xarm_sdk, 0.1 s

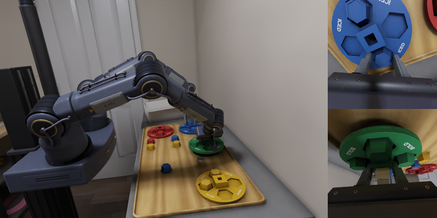R 610 40 862, 0 70 -71, -100 0 1, 44. L 597 359 833, 0 0 -100, -86 50 0, 51. Base. Camera 406 -795 1289, 2 96 -29, 99 -6 -10
right.set_servo_cartesian([610.4, 40.0, 862.1, 179.6, 44.7, -90.5])
right.set_gripper_position(343)
left.set_servo_cartesian([597.1, 359.1, 833.4, 179.9, -0.2, -120.2])
left.set_gripper_position(392)
base.move(0.0, 0.0, 0.0)

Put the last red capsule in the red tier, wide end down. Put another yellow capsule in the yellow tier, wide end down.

right.set_servo_cartesian([609.2, 20.2, 879.7, 179.7, 44.3, -89.9])
left.set_servo_cartesian([592.3, 356.5, 859.0, 179.9, -0.2, -121.2])
base.move(0.1, 0.0, 0.0)
